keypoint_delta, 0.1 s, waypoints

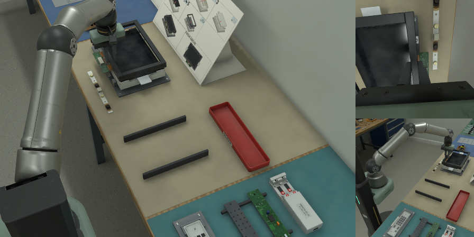R -235 1126 1314, 0 100 -1, -91 0 -43, 14. Base. Camera 1220, 0 74 67, 100 0 0

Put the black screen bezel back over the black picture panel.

R499504502488500499514501511 B500500500
